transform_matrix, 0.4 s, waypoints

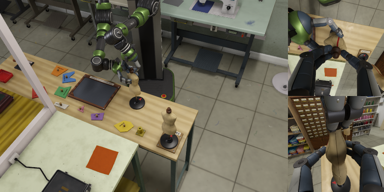R 689 -25 240, 61 77 -17, 78 -62 0, 43, tips 0 -31 145, 12 29 147, -12 29 146. L 695 -24 308, -1 0 -100, 32 95 -1, 19, tips 0 19 145, 12 -18 146, -12 -16 146. Base. Camera 1709 183 1338, -62 -10 -78, -5 100 -8
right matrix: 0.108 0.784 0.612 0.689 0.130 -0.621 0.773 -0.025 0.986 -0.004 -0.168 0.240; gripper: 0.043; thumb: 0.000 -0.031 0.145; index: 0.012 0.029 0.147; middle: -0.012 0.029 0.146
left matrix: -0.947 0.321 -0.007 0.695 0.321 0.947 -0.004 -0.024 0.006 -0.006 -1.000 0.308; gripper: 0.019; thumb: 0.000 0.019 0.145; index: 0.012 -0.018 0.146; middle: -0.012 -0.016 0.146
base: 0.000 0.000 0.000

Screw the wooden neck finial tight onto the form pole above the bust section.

right matrix: 0.109 0.783 0.612 0.688 0.131 -0.622 0.772 -0.025 0.985 -0.004 -0.170 0.239; gripper: 0.028; thumb: 0.000 0.003 0.132; index: 0.012 0.001 0.137; middle: -0.012 0.002 0.138
left matrix: -0.212 0.977 -0.005 0.694 0.977 0.212 0.003 -0.023 0.004 -0.004 -1.000 0.308; gripper: 0.000; thumb: 0.000 -0.005 0.134; index: 0.012 0.002 0.139; middle: -0.012 0.003 0.138
